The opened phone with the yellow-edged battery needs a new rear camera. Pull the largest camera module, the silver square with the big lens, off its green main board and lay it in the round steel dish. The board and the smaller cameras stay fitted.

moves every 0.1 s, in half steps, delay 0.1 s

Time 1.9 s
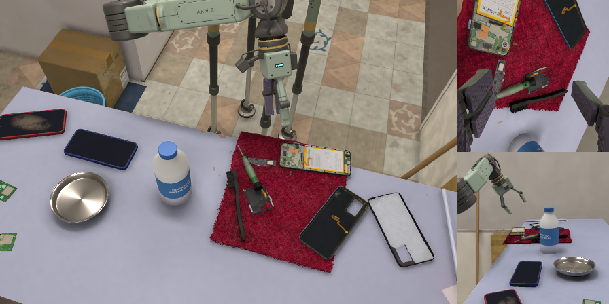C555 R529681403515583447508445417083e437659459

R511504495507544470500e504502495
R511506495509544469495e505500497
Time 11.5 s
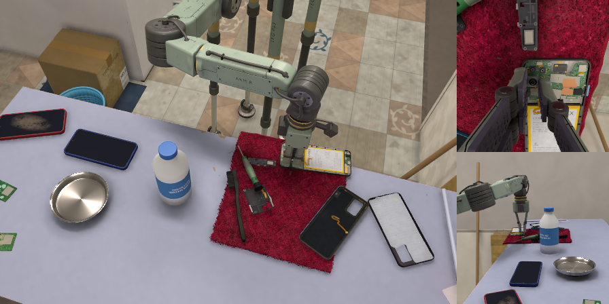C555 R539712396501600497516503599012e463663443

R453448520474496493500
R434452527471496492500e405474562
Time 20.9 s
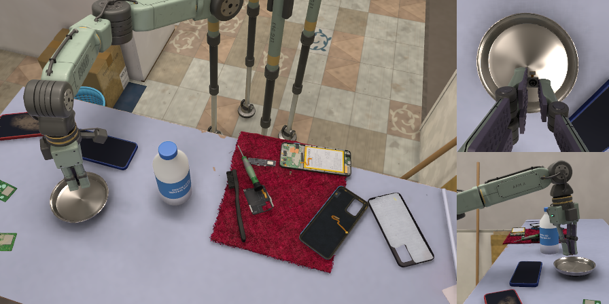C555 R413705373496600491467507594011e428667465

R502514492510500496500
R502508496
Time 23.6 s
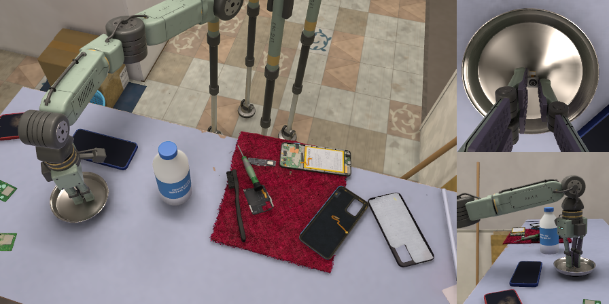C555 R413715370500600500467500594011e436672456

R500500500500500500507
hold
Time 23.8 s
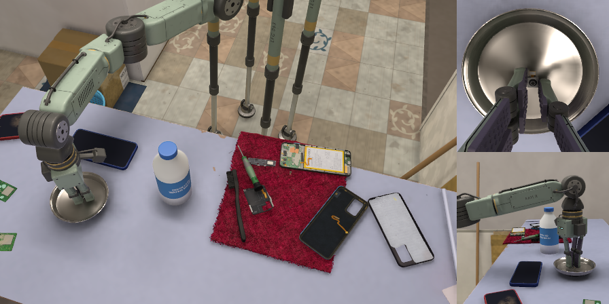C555 R413715370500600500467500594014e436672456

hold
hold
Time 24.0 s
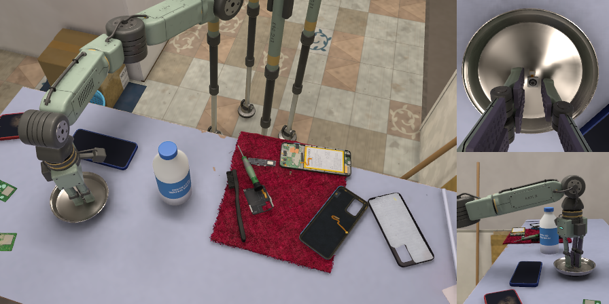C555 R413715371500600500467500594019e436672456

hold
R500496500
R500480500
R501460502497500502540
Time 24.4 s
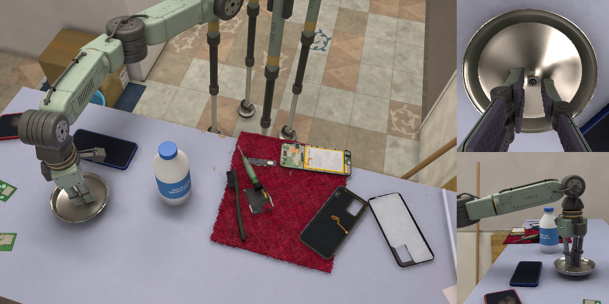C555 R413714371500600500467500594019e436672456

R504444507486500509540
R506440513477500512540
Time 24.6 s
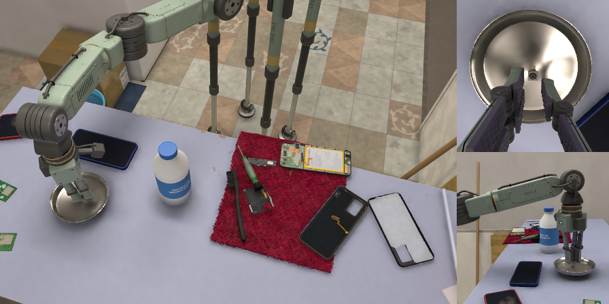C555 R414709371499600498467502594021e436670456

R506444517471500514536
R509450518469500515500e436478583
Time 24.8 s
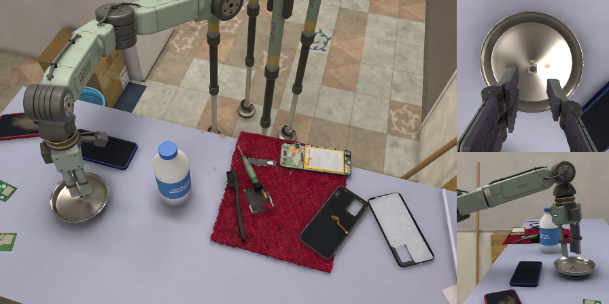C555 R414703372493599488466509594035e429668464

R509452518469500515500
R509456518469500515500
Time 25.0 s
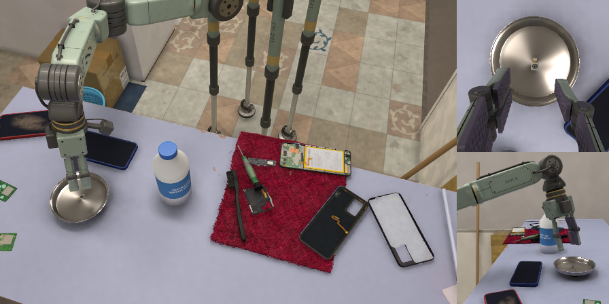C555 R415697374487596477466518592053e422665473

R508458516471500514500
R509462514474500512500
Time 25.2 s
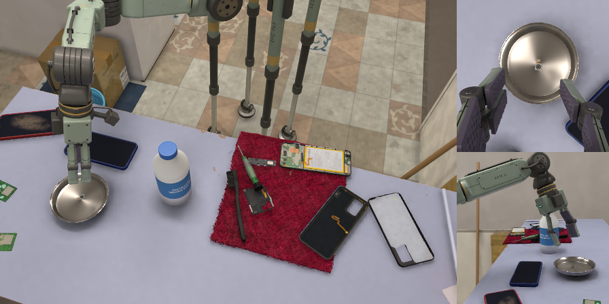C555 R416693376481592465464527590060e417664481

R506472510481498507500
R504484507489498505500
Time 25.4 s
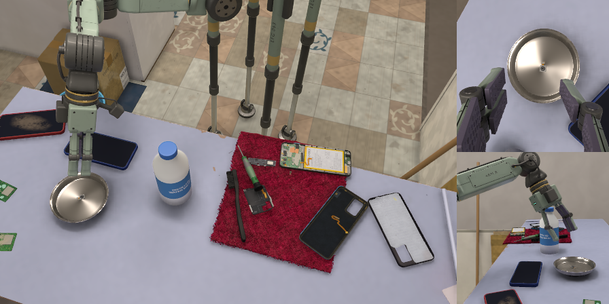C555 R417689378477587457463533587060e414663487

hold
hold
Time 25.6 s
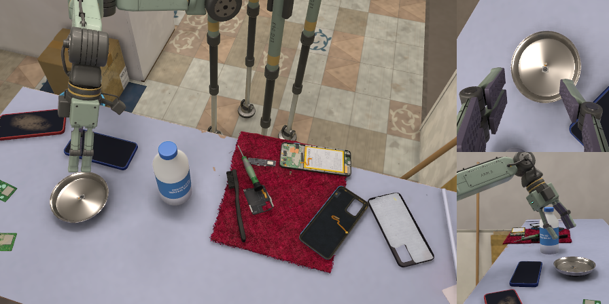C555 R417687378476586454462535586060e413663490

R500500500500500500500
hold
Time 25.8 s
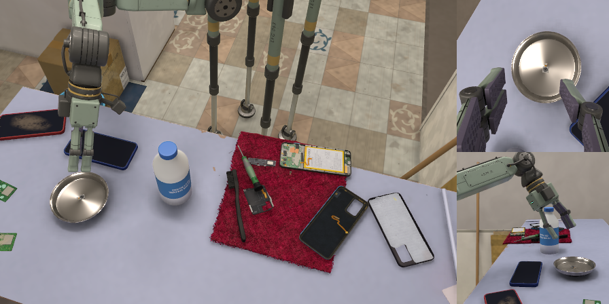C555 R417687378476586454462535586060e413663490

hold
hold
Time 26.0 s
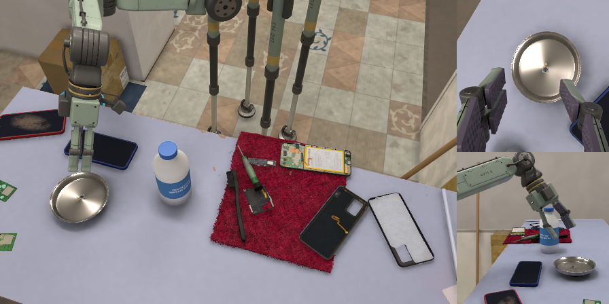C555 R417687378476586454462535586060e413663490

hold
hold
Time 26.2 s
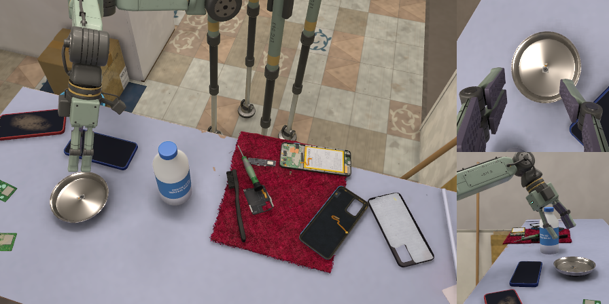C555 R417687378476586454462535586060e413663490

hold
hold
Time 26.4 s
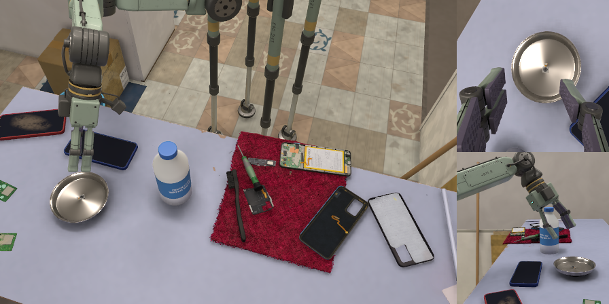C555 R417687378476586454462535586060e413663490

done
